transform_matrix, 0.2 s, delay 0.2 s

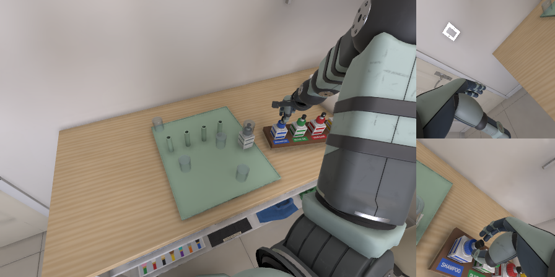R 407 -556 126, -1 0 -100, 76 -65 -1, 27, tips 13 20 104, 20 59 105, 5 59 105, -8 34 56. L 457 325 204, 0 0 -100, -100 0 0, 81, tips 13 10 103, 18 -89 104, 3 -89 105, -11 -90 102. Base. Head -33 48. Camera 119 -44 599, 56 -36 -75, -54 -84 0
right matrix: 0.653 0.758 -0.006 0.407 0.758 -0.653 0.001 -0.556 -0.003 -0.005 -1.000 0.126; gripper: 0.027; thumb: 0.013 0.020 0.104; index: 0.020 0.059 0.105; middle: 0.005 0.059 0.105; ring: -0.008 0.034 0.056
left matrix: 0.000 -1.000 -0.002 0.457 -1.000 0.000 0.001 0.325 -0.001 0.002 -1.000 0.204; gripper: 0.081; thumb: 0.013 0.010 0.103; index: 0.018 -0.089 0.104; middle: 0.003 -0.089 0.105; ring: -0.011 -0.090 0.102
base: 0.000 0.000 0.000
head: -0.574 0.845

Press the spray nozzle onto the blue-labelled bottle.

right matrix: 0.653 0.758 -0.006 0.407 0.758 -0.653 0.001 -0.556 -0.003 -0.005 -1.000 0.127; gripper: 0.013; thumb: 0.013 0.027 0.104; index: 0.020 0.051 0.105; middle: 0.005 0.052 0.105; ring: -0.008 0.033 0.055
left matrix: 0.000 -1.000 -0.002 0.457 -1.000 0.000 0.000 0.325 0.000 0.002 -1.000 0.204
